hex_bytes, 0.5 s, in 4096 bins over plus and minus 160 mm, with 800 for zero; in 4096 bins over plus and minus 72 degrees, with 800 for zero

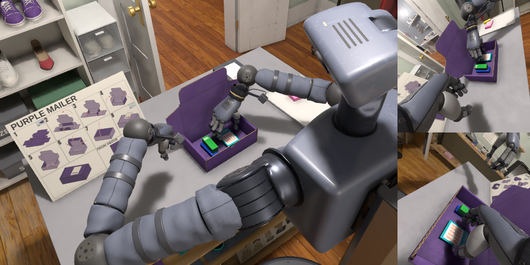R 29 932 874, 0 100 0, -82 0 -58, 61, tips 15 8 124, 21 84 125, 4 85 125, -13 85 122, -28 88 110. L -165 814 693, 0 100 0, -25 0 -97, 29, tips 15 -25 125, 21 -69 125, 4 -68 125, -12 -69 122, -28 -71 110. Base. Camera 988, -6 73 68, 100 8 0

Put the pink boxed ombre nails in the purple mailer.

8017FE7BC8008008005C9800800800800800800800800800800800800800800800800800800800800800B36800800800800800800800800800800800800800800800800800800
